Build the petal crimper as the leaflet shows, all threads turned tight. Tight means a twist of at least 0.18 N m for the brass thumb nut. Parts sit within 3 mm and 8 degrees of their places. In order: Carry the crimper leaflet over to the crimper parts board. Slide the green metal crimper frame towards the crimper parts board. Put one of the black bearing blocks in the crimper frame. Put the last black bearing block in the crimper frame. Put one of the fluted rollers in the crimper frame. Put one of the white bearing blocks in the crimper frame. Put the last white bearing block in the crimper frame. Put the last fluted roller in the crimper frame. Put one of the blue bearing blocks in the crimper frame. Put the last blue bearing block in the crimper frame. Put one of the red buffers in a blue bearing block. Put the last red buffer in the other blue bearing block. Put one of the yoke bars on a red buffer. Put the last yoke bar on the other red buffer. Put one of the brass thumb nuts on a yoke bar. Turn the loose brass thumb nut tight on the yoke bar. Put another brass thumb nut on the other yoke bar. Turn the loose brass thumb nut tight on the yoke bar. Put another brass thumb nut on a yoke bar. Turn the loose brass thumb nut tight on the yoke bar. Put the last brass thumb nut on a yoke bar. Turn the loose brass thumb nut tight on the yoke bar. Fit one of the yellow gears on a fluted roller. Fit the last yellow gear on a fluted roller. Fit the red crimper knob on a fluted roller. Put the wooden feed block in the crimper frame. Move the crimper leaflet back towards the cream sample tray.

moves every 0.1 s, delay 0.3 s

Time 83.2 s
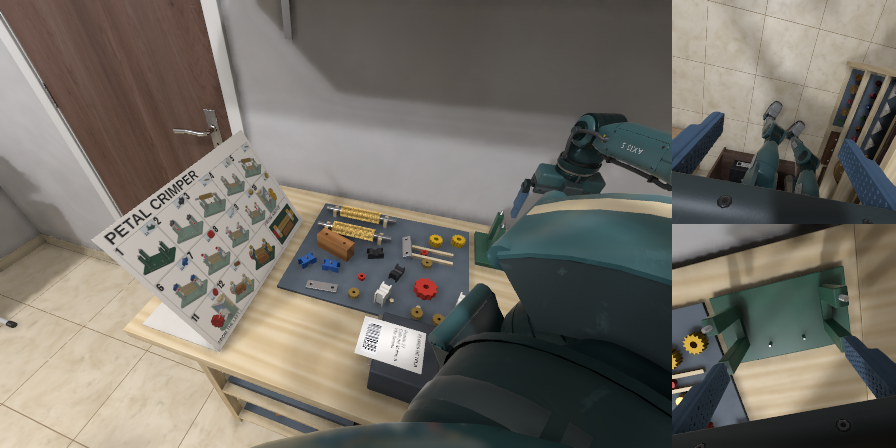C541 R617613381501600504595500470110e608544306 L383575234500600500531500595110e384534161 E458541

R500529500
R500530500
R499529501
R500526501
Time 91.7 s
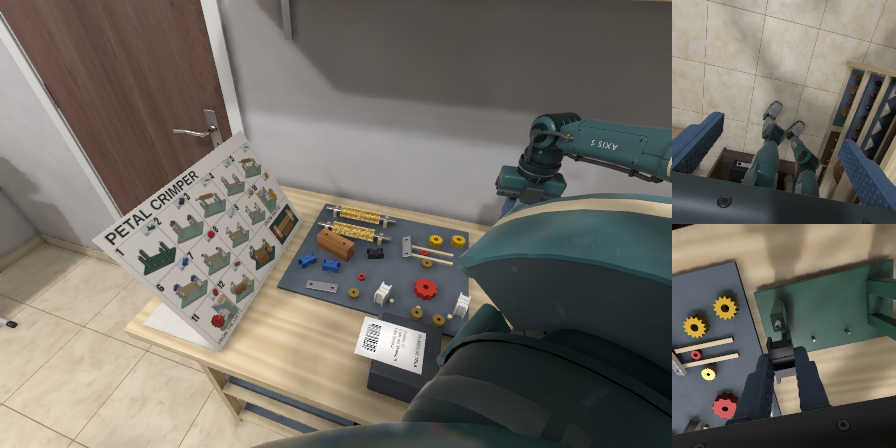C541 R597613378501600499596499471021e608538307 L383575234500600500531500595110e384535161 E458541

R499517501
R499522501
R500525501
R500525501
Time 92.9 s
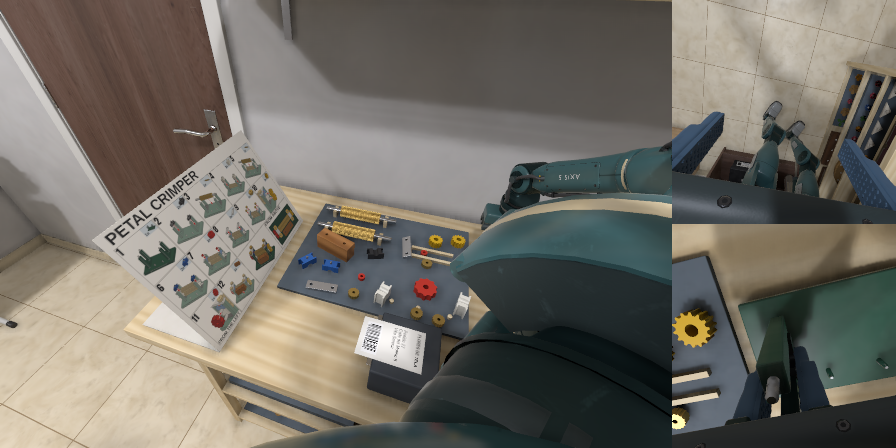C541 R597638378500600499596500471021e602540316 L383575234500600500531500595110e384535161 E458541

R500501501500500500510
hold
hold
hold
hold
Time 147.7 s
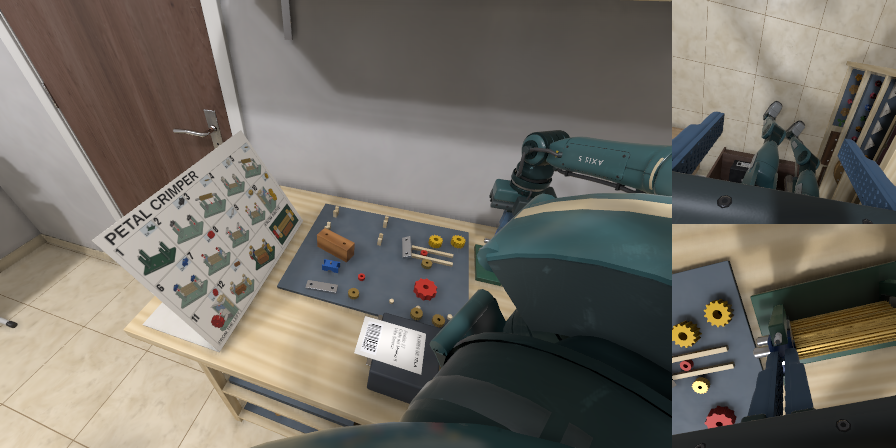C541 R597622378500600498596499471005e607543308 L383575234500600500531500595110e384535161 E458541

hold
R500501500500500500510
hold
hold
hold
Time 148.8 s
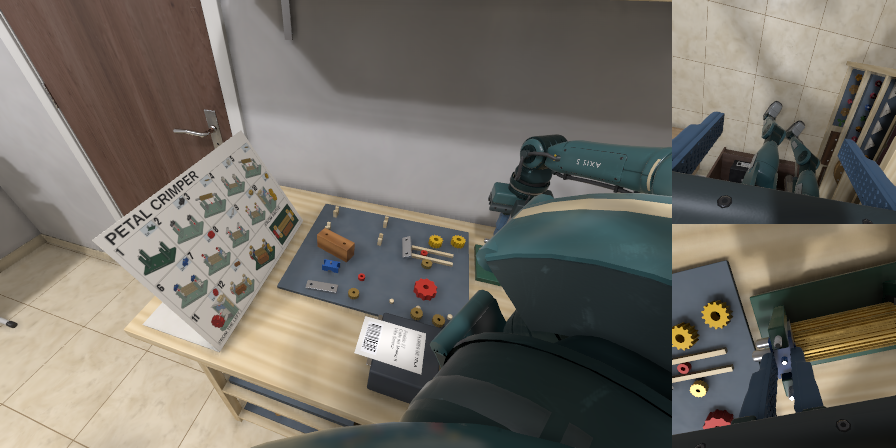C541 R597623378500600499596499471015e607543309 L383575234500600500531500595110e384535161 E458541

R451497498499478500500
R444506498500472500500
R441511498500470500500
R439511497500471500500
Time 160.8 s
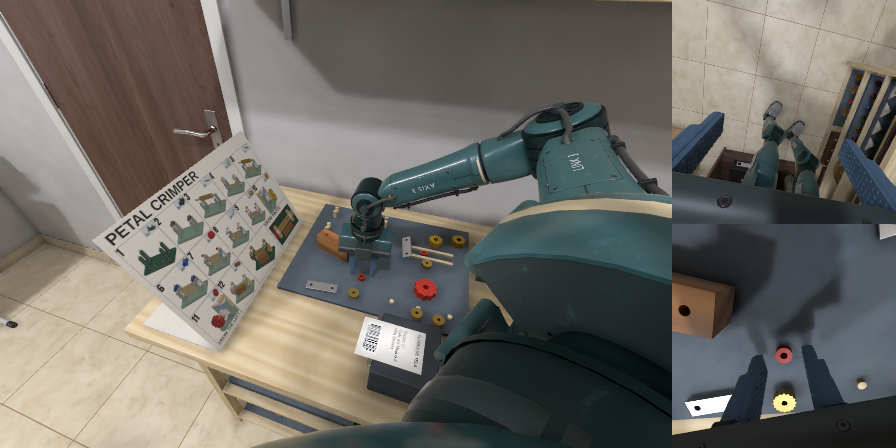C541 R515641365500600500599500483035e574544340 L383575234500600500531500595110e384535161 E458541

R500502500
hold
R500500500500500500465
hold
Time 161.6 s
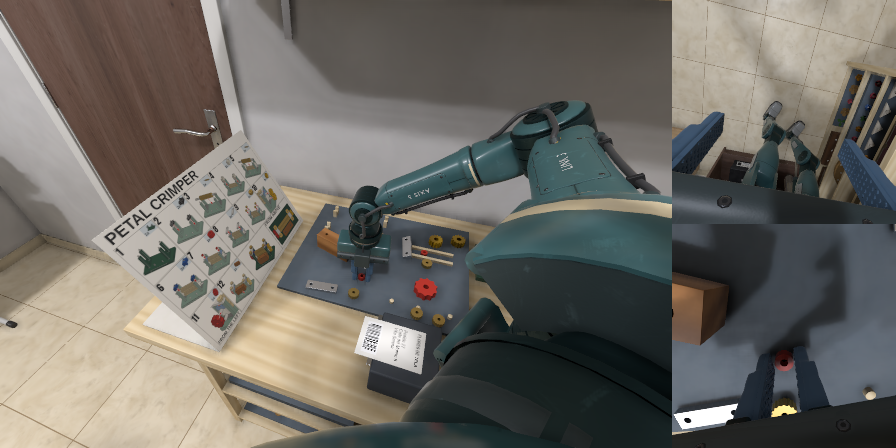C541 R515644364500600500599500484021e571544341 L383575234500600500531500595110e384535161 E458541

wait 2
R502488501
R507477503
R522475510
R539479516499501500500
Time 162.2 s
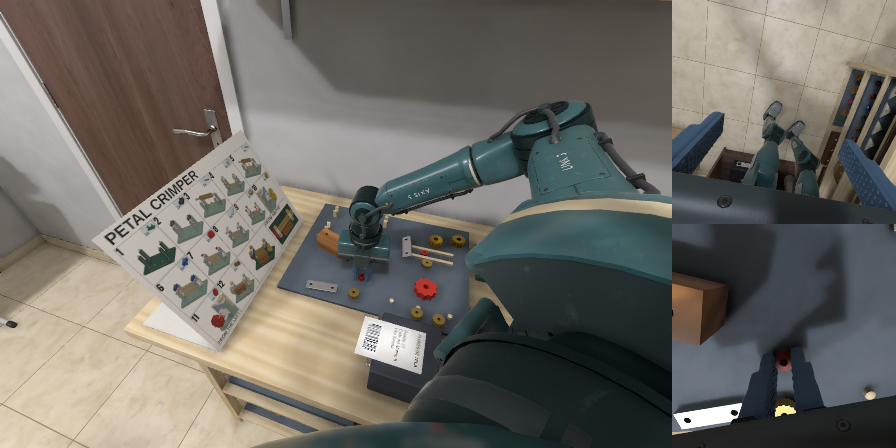C541 R515644364501600500599499484015e571544341 L383575234500600500531500595110e384535161 E458541

R548482519499503500500
R551482519500503500500
R553482517500502500500
R553482515500502500500
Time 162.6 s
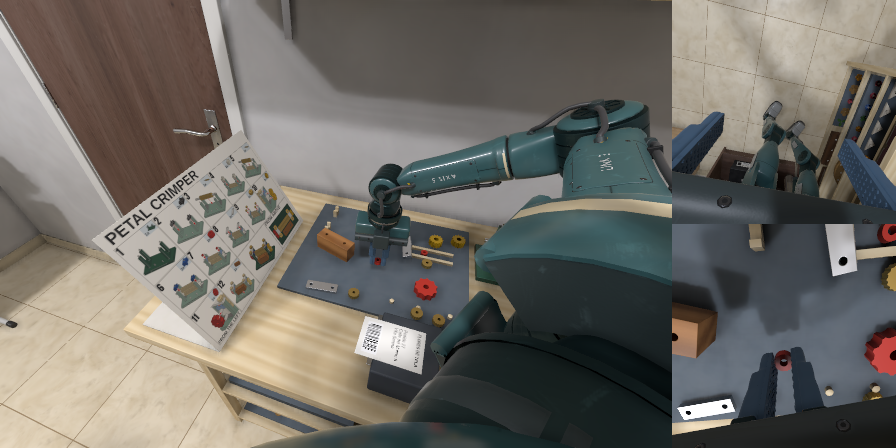C541 R527633369500600500598500482015e581542336 L383575234500600500531500595110e384535161 E458541

R554483513500503499500
R555483511500503499500
R555482508500502500500
R555482505500502500500e517506476
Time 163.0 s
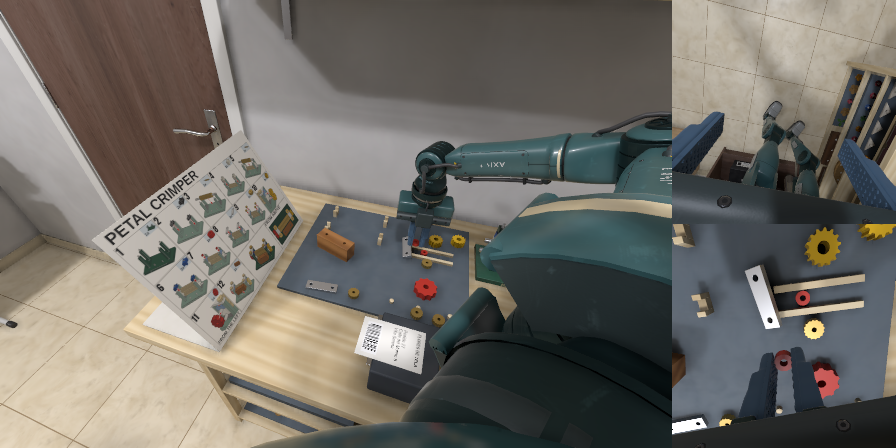C541 R549626377500600500598500479015e594542325 L383575234500600500531500595110e384535161 E458541

R555482501500503499500e516506477
R554483499500503499500e514505477
R551487496e511505481
R545492495500502500500
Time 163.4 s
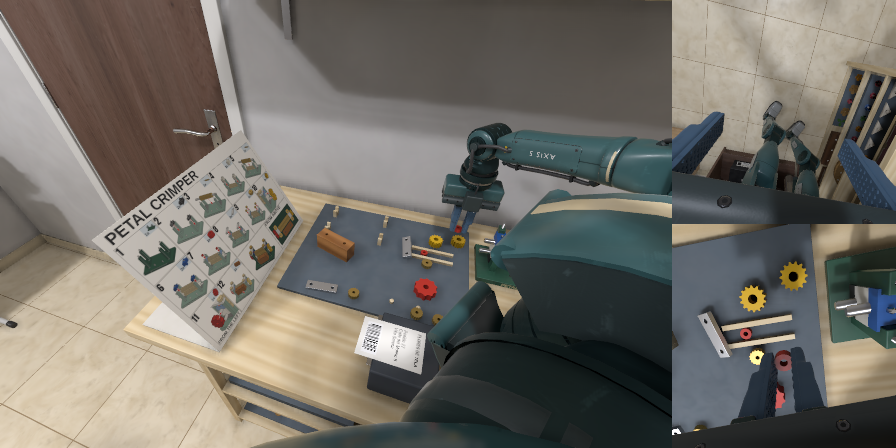C541 R573618380500600500597500475015e602543315 L383575234500600500531500595110e384535161 E458541

R532501496
R518508498
R507507500
R501503500
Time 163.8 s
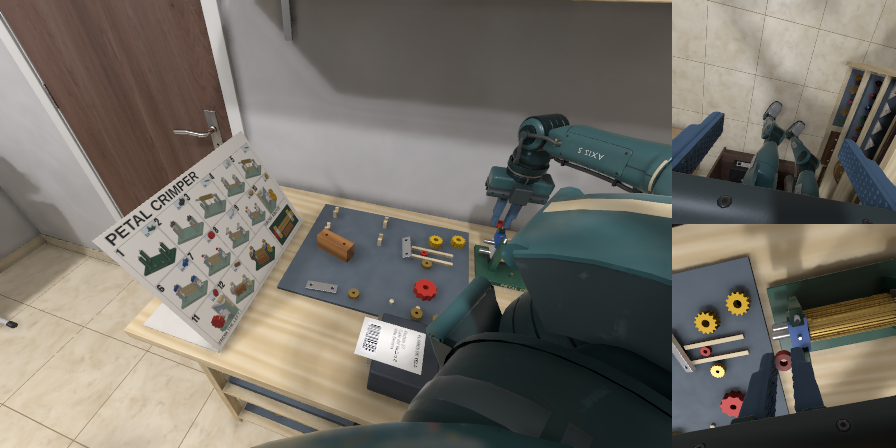C541 R594613378500600500596500472015e608546306 L383575234500600500531500595110e384535161 E458541

hold
hold
R501508500
R501515499
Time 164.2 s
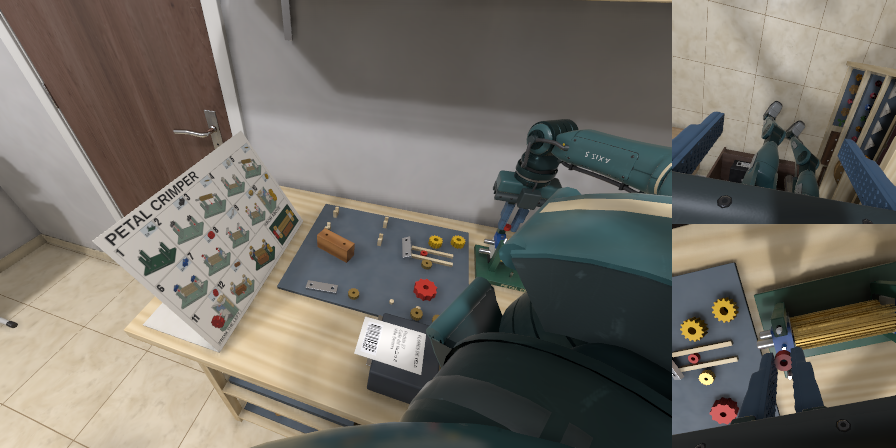C541 R597616378501600500596499472015e608546305 L383575234500600500531500595110e384535161 E458541

R500515500501500499500
R500510500
R500508500
R500507500
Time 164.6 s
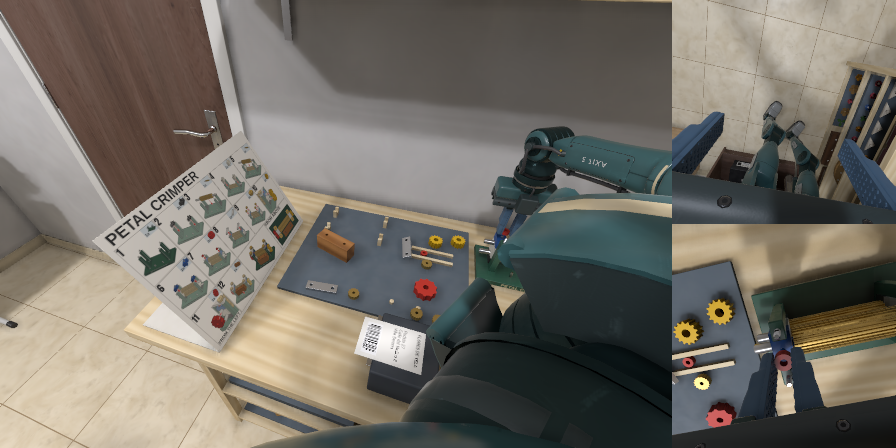C541 R597620378501600500596499472015e608546306 L383575234500600500531500595110e384535161 E458541

hold
hold
R500501500500500500511
hold
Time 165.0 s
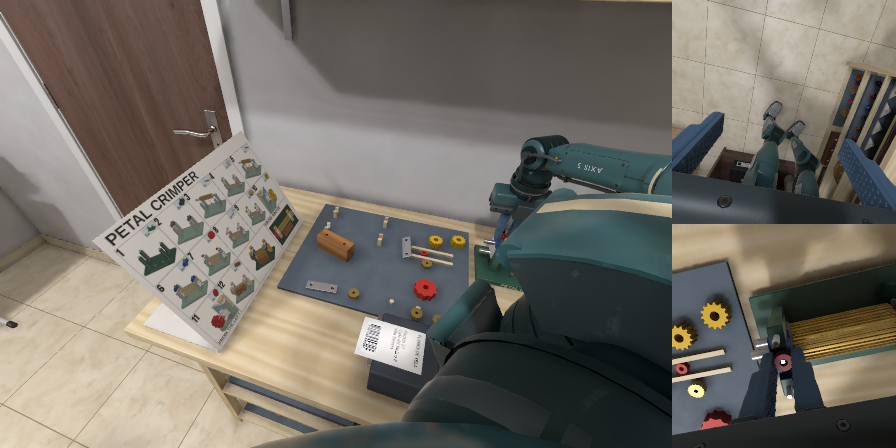C541 R597623378501600500596499472015e607545307 L383575234500600500531500595110e384535161 E458541

hold
hold
hold
hold
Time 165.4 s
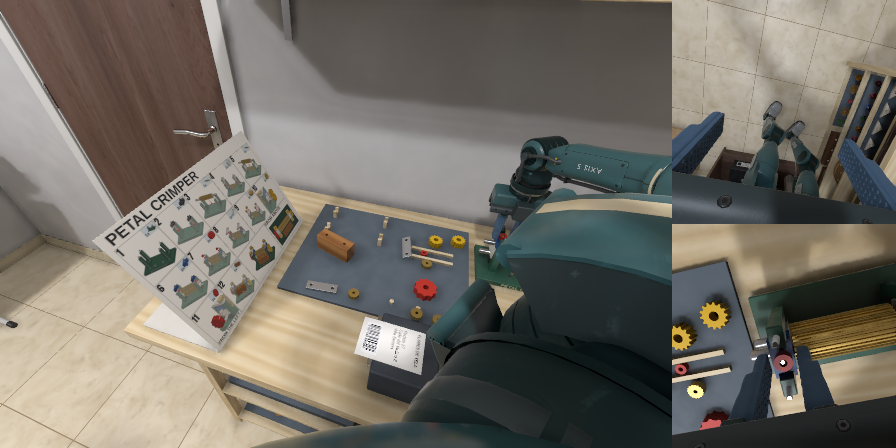C541 R597623378502600500596499472026e607545307 L383575234500600500531500595110e384535161 E458541

R499487500
R496475501e503501494
R483476503500501501500e500501500
R467485505e495501510
R455503508499501500500
R450521509499502500500
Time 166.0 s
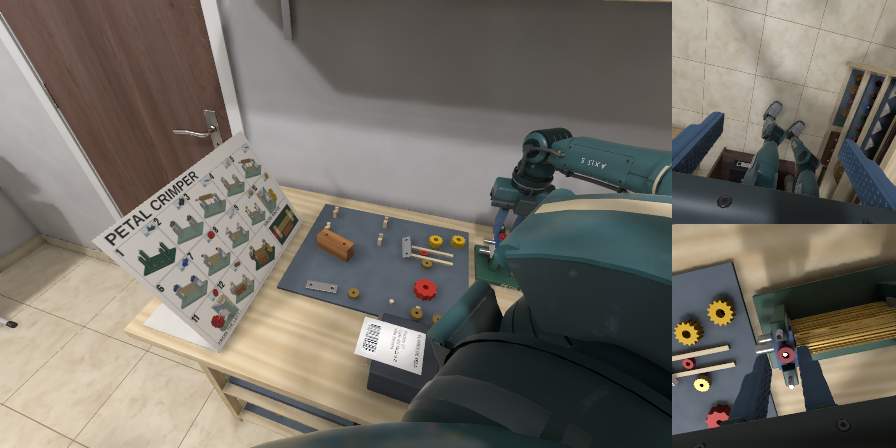C541 R596618378501600501596499472026e608545305 L383575234500600500531500595110e384535161 E458541

R450530509
R452531509500502501500
R455530508
R461528507501501501500
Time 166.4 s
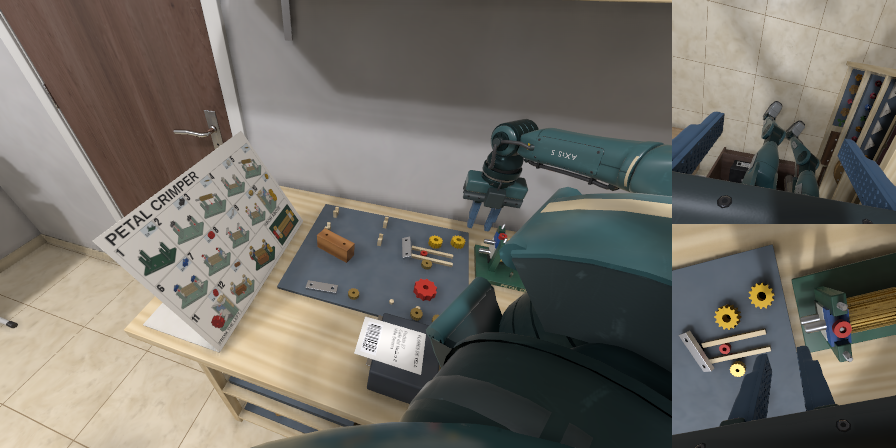C541 R579618381501600500595499470026e604544313 L383575234500600500531500595110e384535161 E458541

R474524504
R488519502
R496511501500500500500
hold
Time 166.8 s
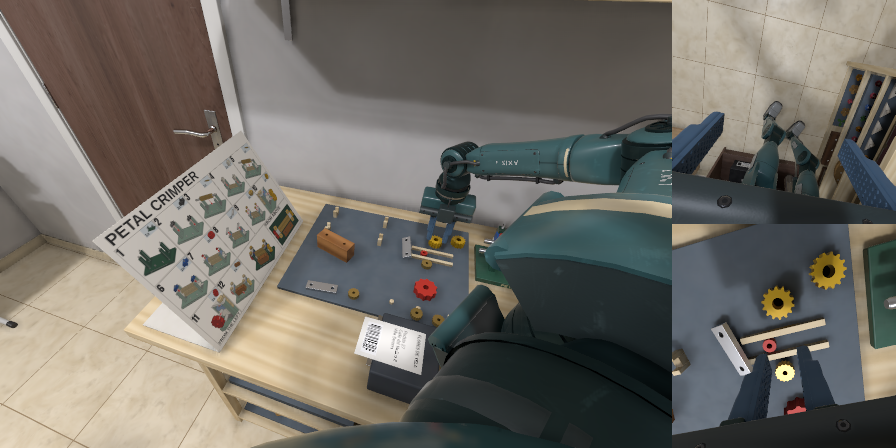C541 R560632384500600500595500468026e593542326 L383575234500600500531500595110e384535161 E458541

R500500500
hold
R501501500
R501506499500499500500
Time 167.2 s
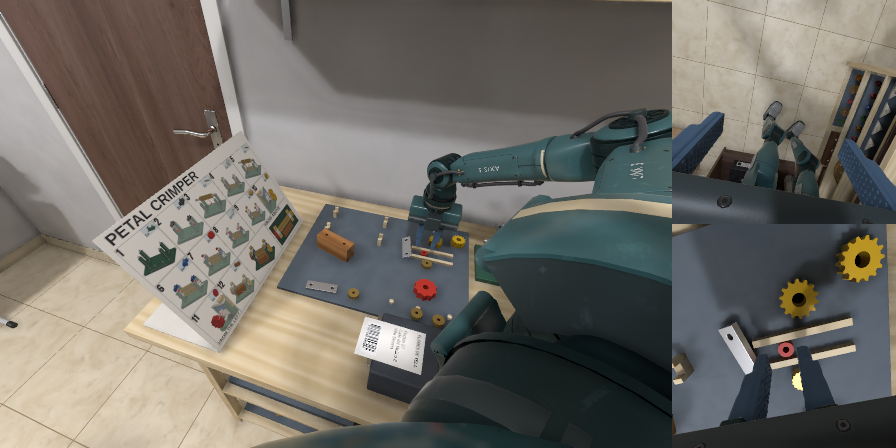C541 R556637385500600500595500467026e589542330 L383575234500600500531500595110e384535161 E458541

R500511497500498500500
R500513497500498500500
R500513499
R500511500
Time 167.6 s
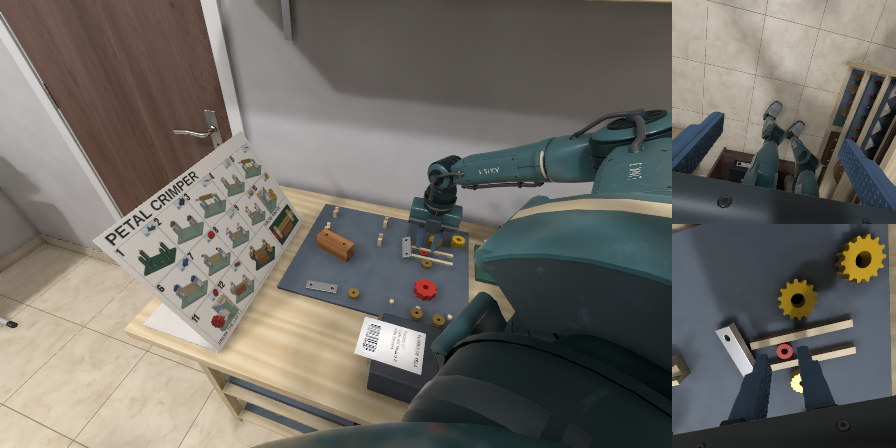C541 R557638384500600500595500468026e589542330 L383575234500600500531500595110e384535161 E458541

R500508500
R500504500
hold
hold
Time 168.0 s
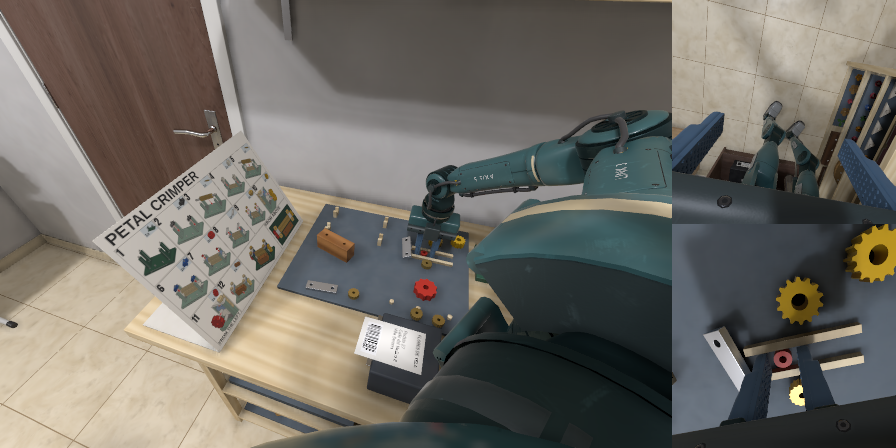C541 R557644383500600500595500470026e587543331 L383575234500600500531500595110e384535161 E458541

R500500500500500500474
hold
hold
hold
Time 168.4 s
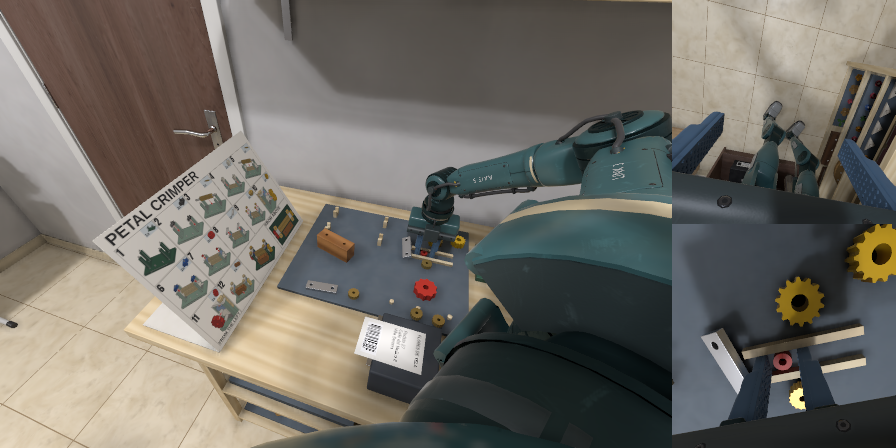C541 R557644384500600500595500470025e586544332 L383575234500600500531500595110e384535161 E458541

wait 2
R501486500
R504472499
R519463495
R536462491
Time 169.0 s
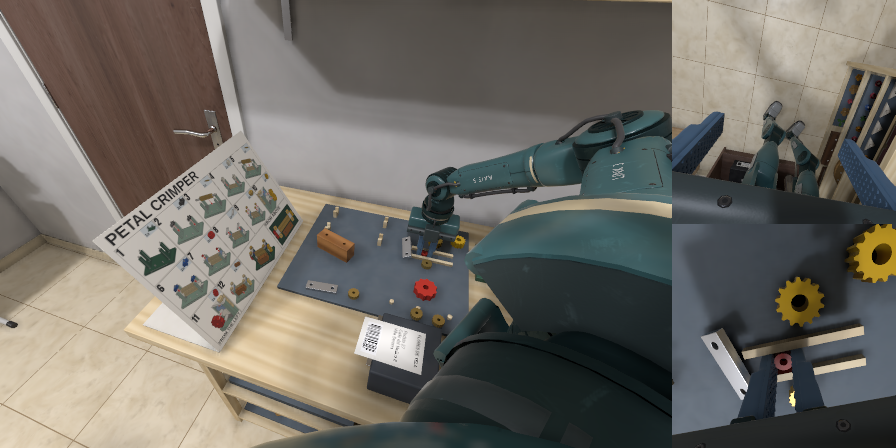C541 R557644384500600500595500470015e586544332 L383575234500600500531500595110e384535161 E458541

R547462489499499500500
R550464488
R552467487
R555470487e520505465
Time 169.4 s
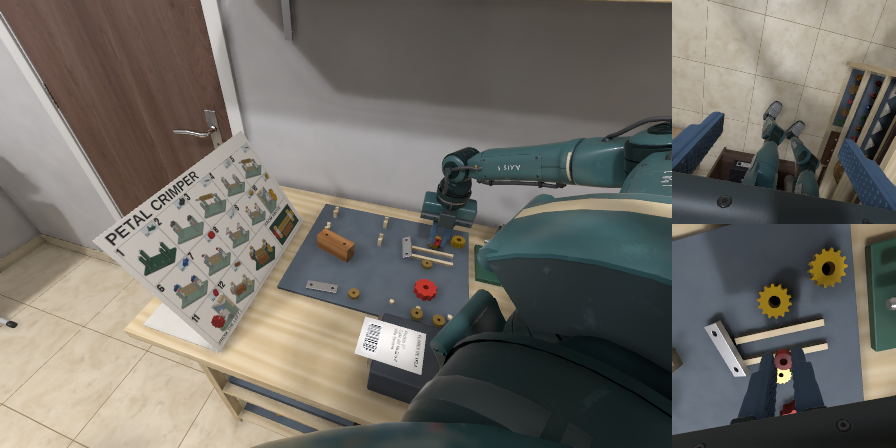C541 R565630382500600501595500470015e597542322 L383575234500600500531500595110e384535161 E458541

R558478487500499500500e516505469
R560487487e512502474
R561494486e509500478
R560498486500499499500e506502485
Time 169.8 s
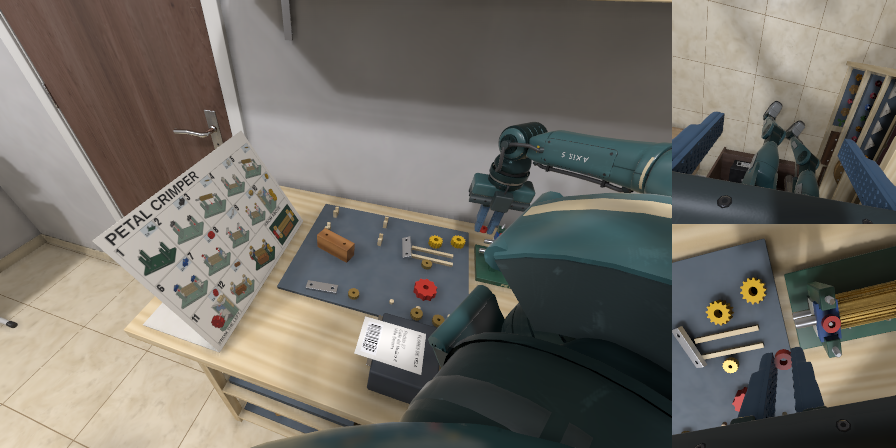C541 R587615377500600500596500470015e608544306 L383575234500600500531500595110e384535161 E458541

R558500486e504503488
R552502488
R537507491
R521509496
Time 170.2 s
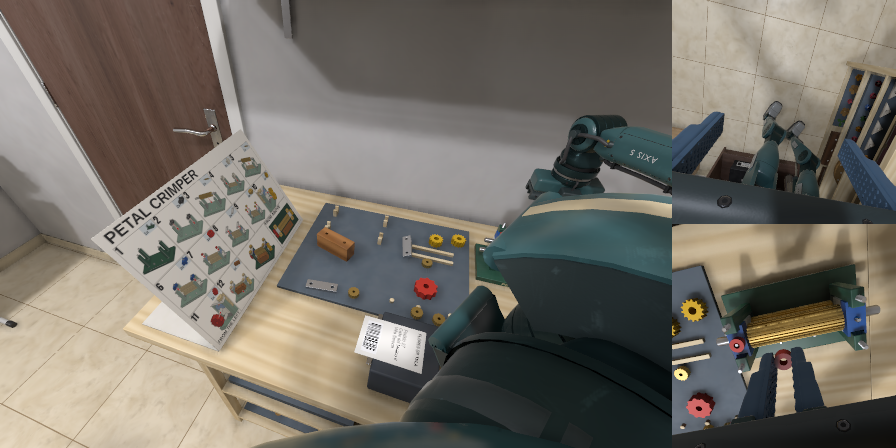C541 R613611371500600500596500472015e612544297 L383574234500600500531500595110e384535161 E458541

R509507499
hold
R500500500
hold
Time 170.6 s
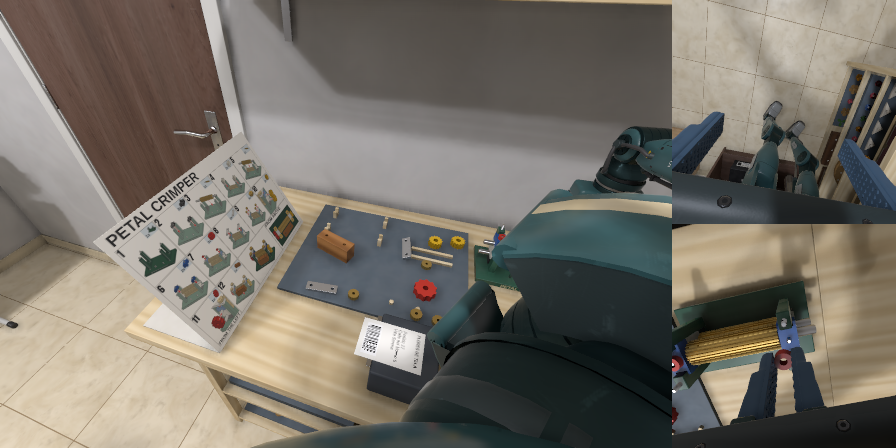C541 R629614367500600500596500472015e612546295 L383576234500600500531500595110e384535161 E458541

R500501500
R500509500
R500517500
R500516500
R500512500
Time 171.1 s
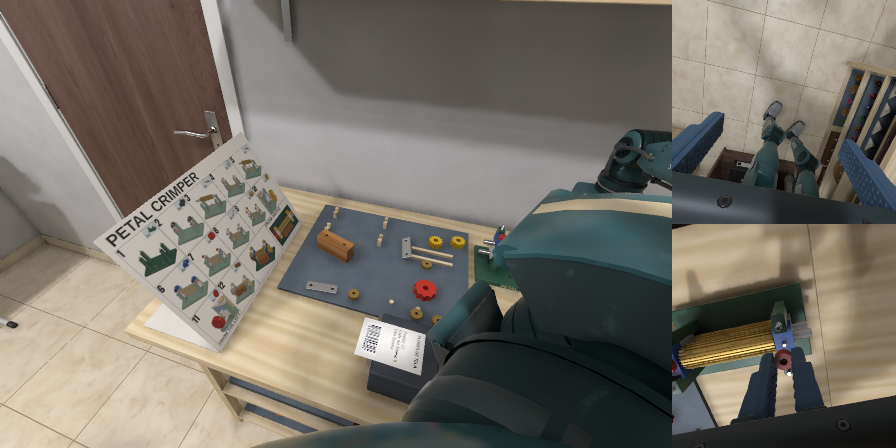C541 R630615367500600500596500472015e612546295 L383576234500600500531500595110e384535161 E458541

R500509500
R500507500
R500504500
hold
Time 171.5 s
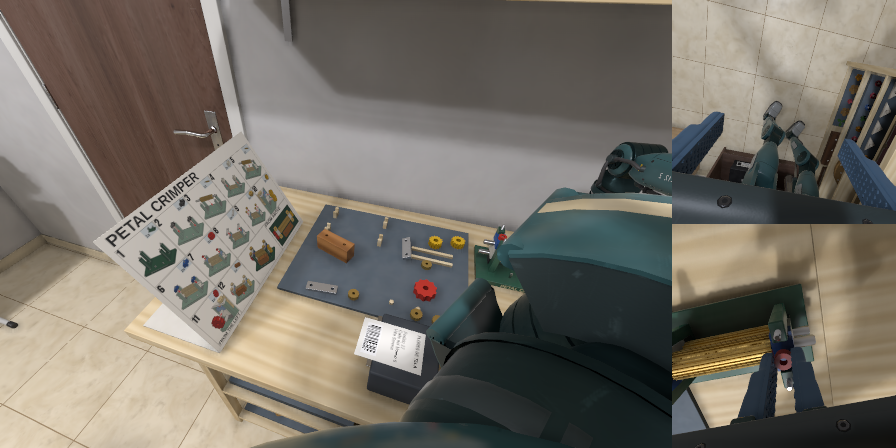C541 R630622367500600500596500472015e612547297 L383576234500600500531500595110e384535161 E458541

hold
R500501500500499500511
hold
R500501500500500500500
hold
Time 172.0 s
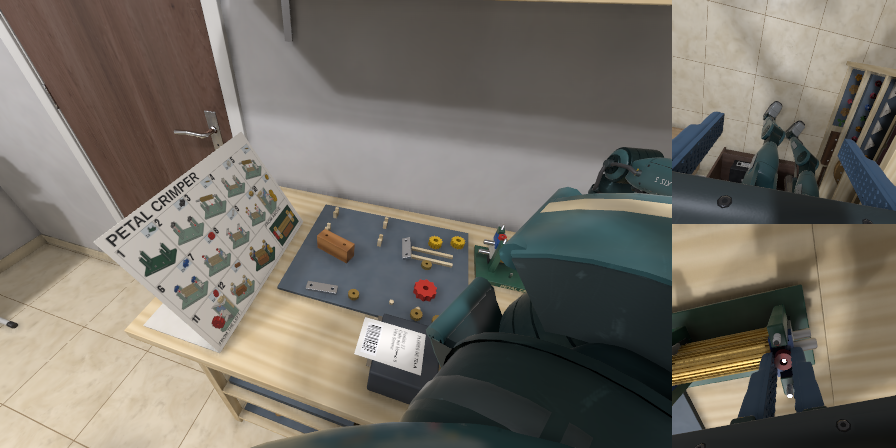C541 R630623367500600500596500472015e611548297 L383576234500600500531500595110e384535161 E458541

hold
hold
R497488503501502500540e502500498
R493477508502505500540e502497498
R481474519503512499540e499496504
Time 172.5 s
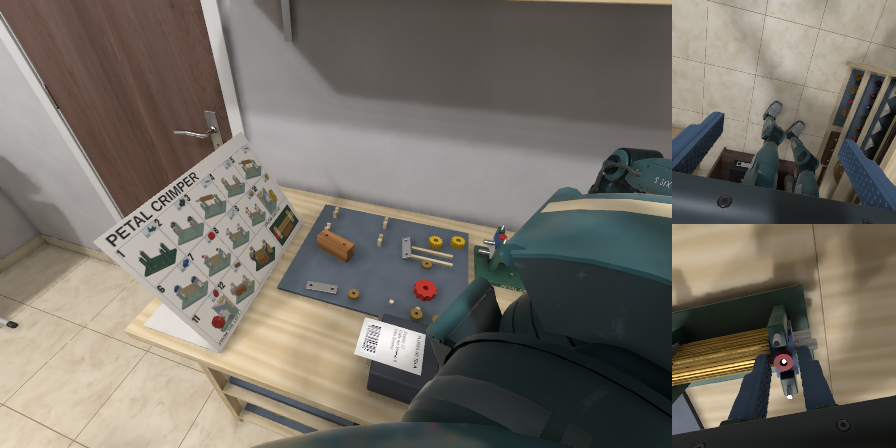C541 R630624367500600500596500473026e611548297 L383576234500600500531500595110e384535161 E458541

R469479531505519497540e495494513
R460489537506523496540e493495518
R455496537507525496500e491496523 Le500500499
R452499533507526495500e488498525
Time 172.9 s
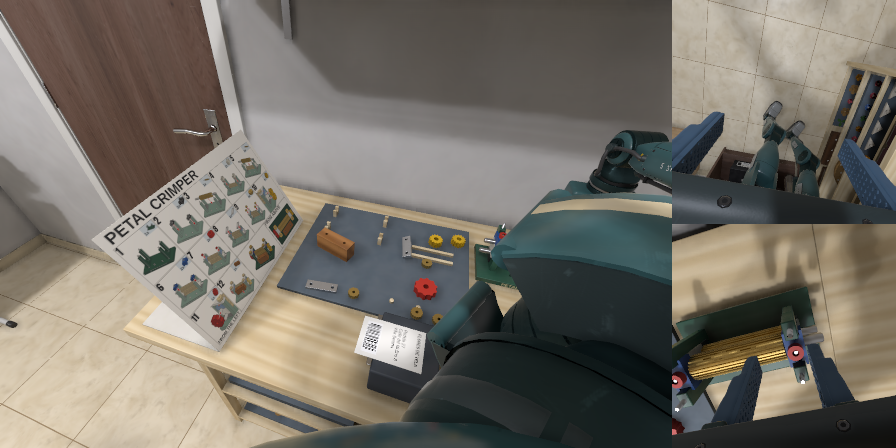C541 R628616370501600502594500467045e612546297 L383574234500600500531500595110e384535161 E458541

R450498529507526494500e486494527
R450501522506525494500e484495528
R451502516505524495500
R454508510504522495500
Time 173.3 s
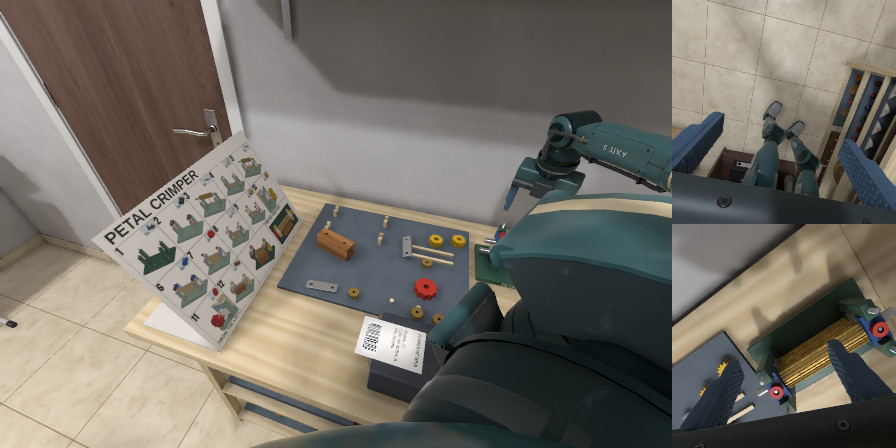C541 R608612386510599511575499434086e608544306 L383575234500600500531500595110e384534161 E458541

R456515505502520494500
R453520502502521494500
R450523499502523493500
R448524494502524492500
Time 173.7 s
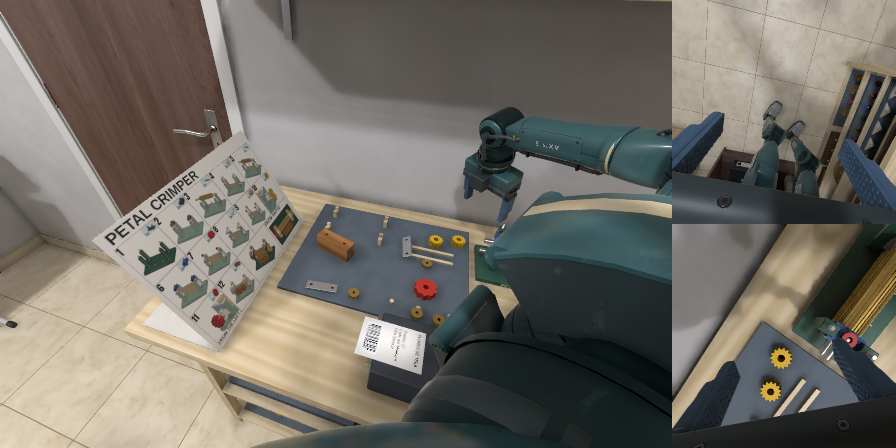C541 R587614394523596513547500412090e600542319 L383575234500600500531500595110e384534161 E458541

R448525491501525492500
R452524489501524493500
R457522489501522494500e455509522
R471520492500514496500e466508514
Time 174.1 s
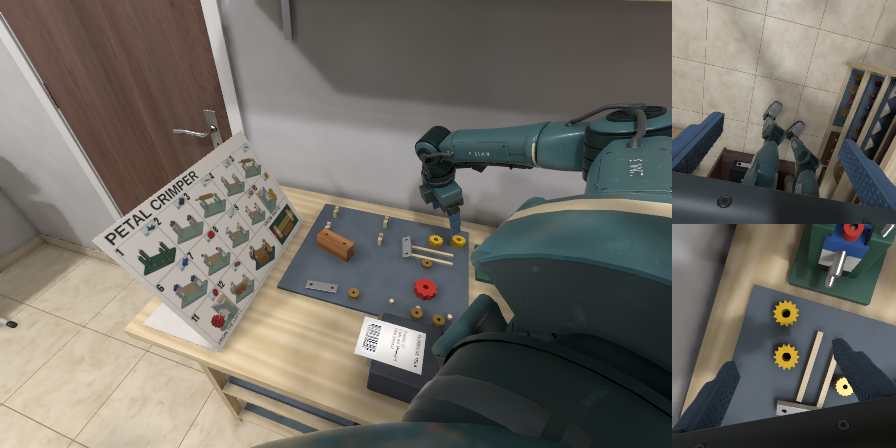C541 R565623393537593506517500401090e585542333 L383575234500600500531500595110e384534161 E458541

R485518496e480507507
R495511498500501500500
R499504500
hold
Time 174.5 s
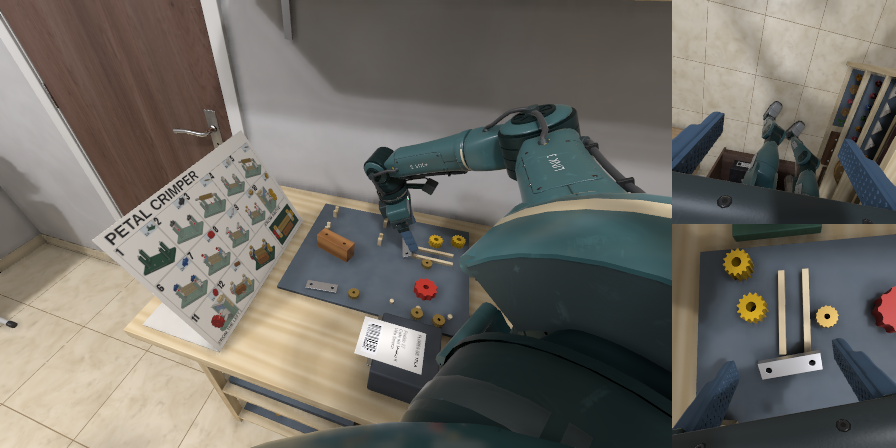C541 R548633389546589494487501401090e566546343 L383575234500600500531500595110e384534161 E458541

hold
R501507501500500501500
R501514503500500502500
R501517502500500502500
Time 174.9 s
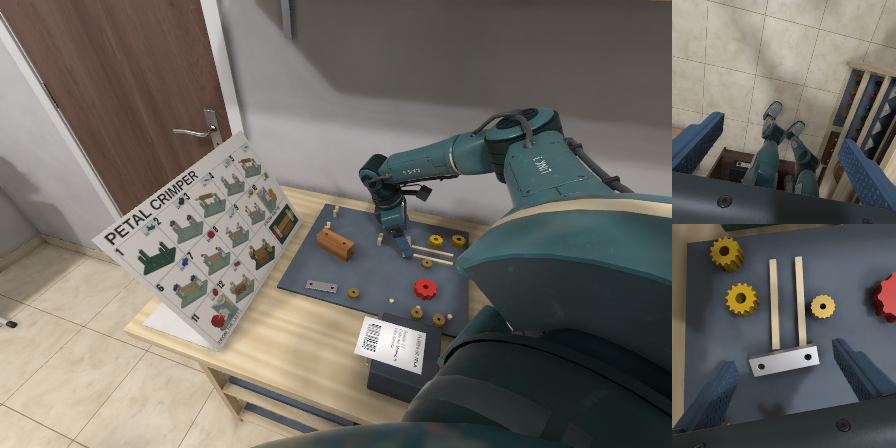C541 R547636388546589494486501401090e564547344 L383575234500600500531500595110e384534161 E458541

R500515501
R500509500
hold
hold
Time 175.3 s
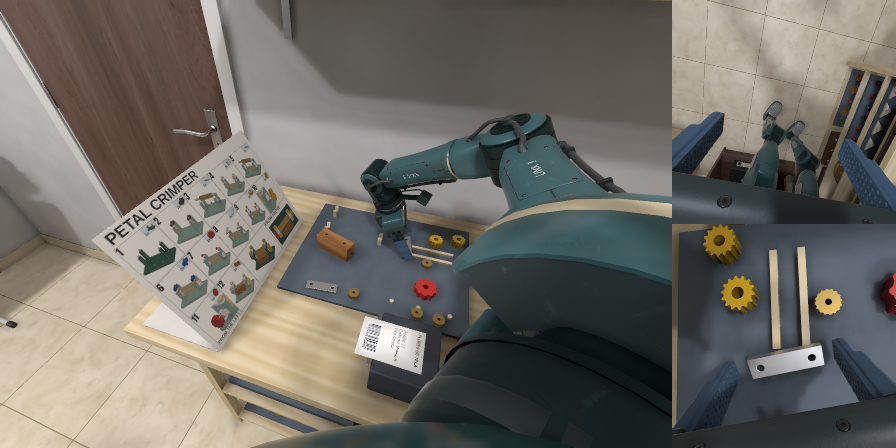C541 R547641389544590494486500401090e562549344 L383575234500600500531500595110e384534161 E458541

R500500500500500500460
R500500500500500500460
R500500500500500500460
R500500500500500500460
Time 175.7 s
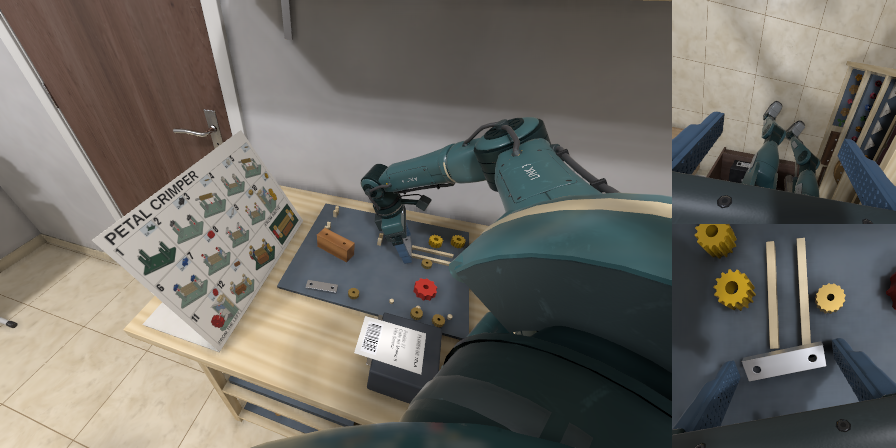C541 R547643389544590494486500401090e561551344 L383575234500600500531500595110e384534161 E458541

R500500500500500500490
R500500500500500500490
R500500500500500500490
hold
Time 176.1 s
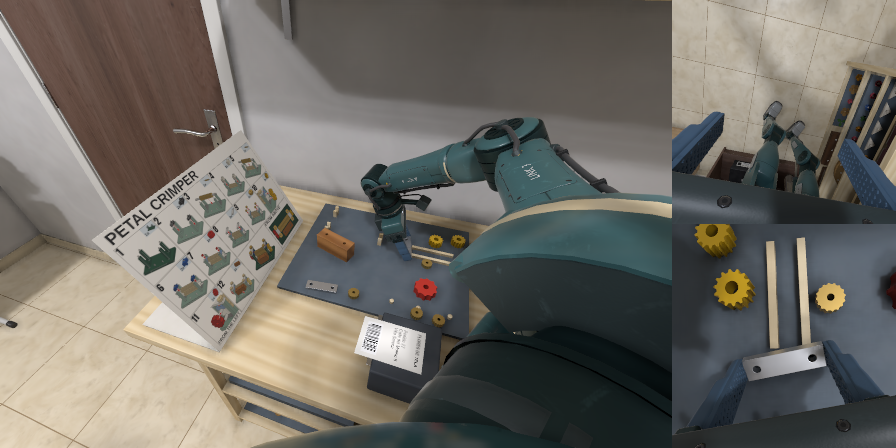C541 R547643389544590494486500401072e561551344 L383575234500600500531500595110e384534161 E458541

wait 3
R502488500
R505476499500500501500
R519470495501501505500
R534471492502503508500
R544473490502504511500
R546474489502504512500
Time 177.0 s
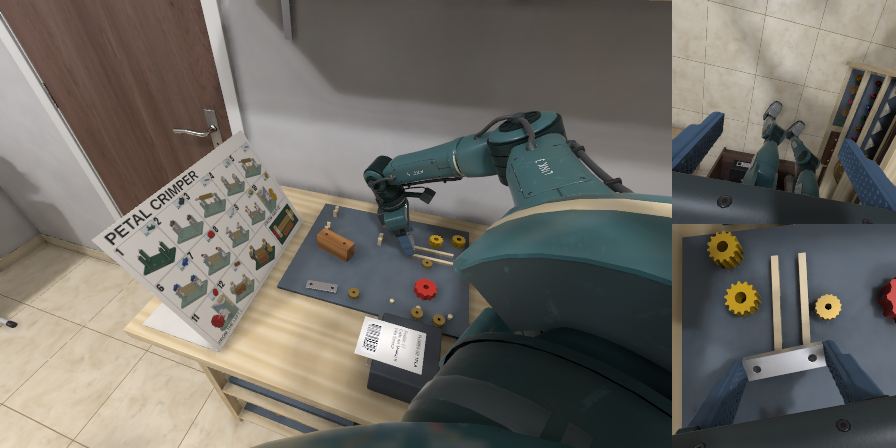C541 R549636389542590494486500401072e565548343 L383575234500600500531500595110e384534161 E458541

R547473489502504512500
R546473489502504511500
R546473489502504511500
R546473489503504511500e530503459
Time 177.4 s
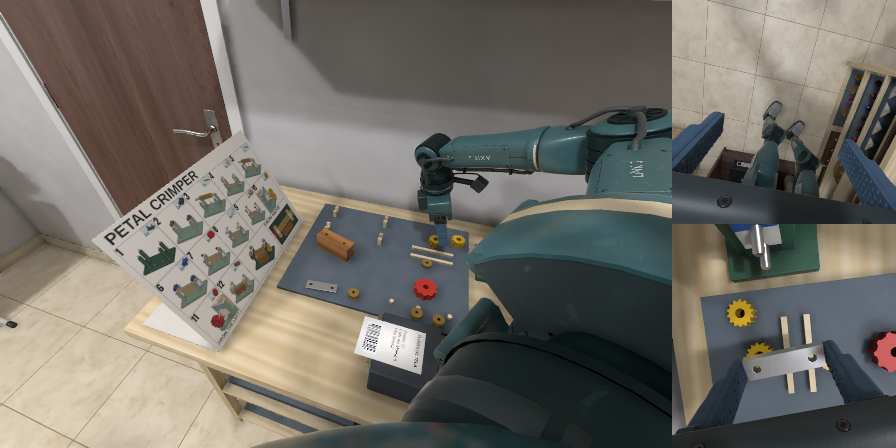C541 R567624384527596495480501402072e588542331 L383575234500600500531500595110e384534161 E458541

R543475490503504511500e524506463
R538480491502504510500
R527491494501502507500
R516501497501501503500
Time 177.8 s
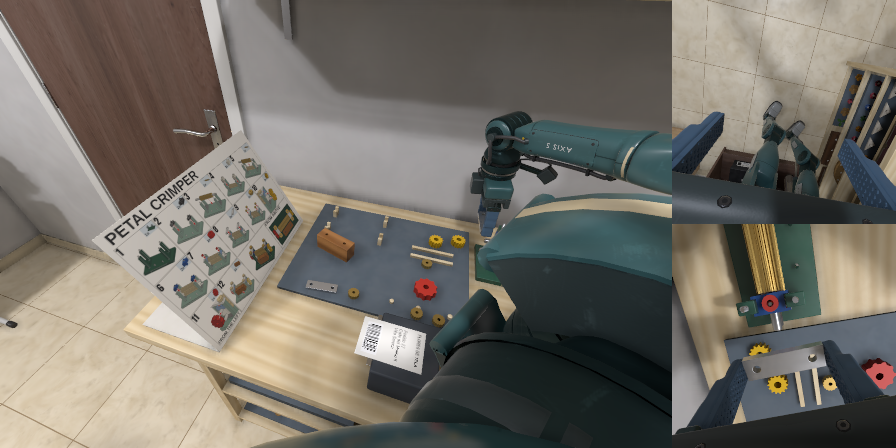C541 R587613380509600498474501403072e604542313 L383575234500600500531500595110e384534161 E458541

R507503499
hold
R500500500
hold
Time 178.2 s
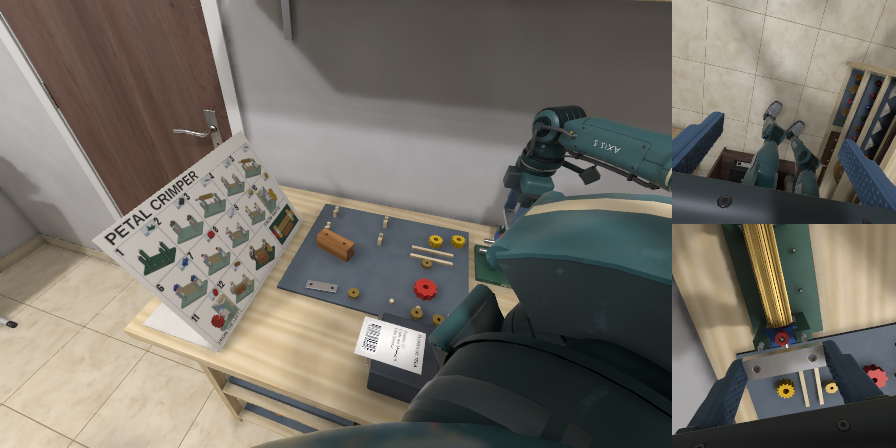C541 R597609378501600500471500404072e609543304 L383575234500600500531500595110e384534161 E458541

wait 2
R500509501499500499500
R500517501498501498500
R500517501
R500513501
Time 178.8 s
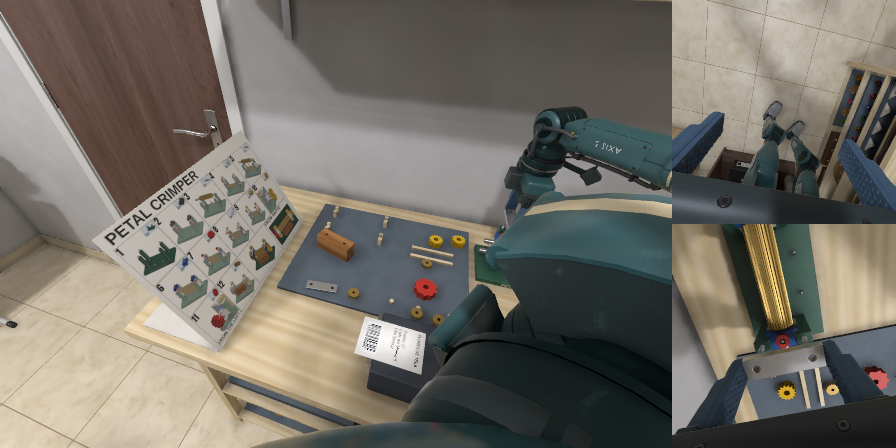C541 R597610377501600500471500404072e609543304 L383575234500600500531500595110e384534161 E458541

R500511500
R500510500
R500509500
R500507500
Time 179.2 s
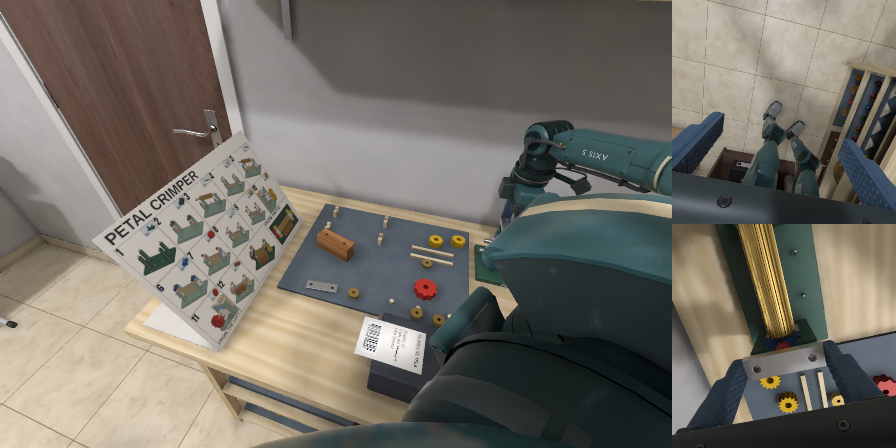C541 R597617378503600498470499405072e607543307 L383575234500600500531500595110e384534161 E458541

R500504500
hold
hold
R500502500499500500510
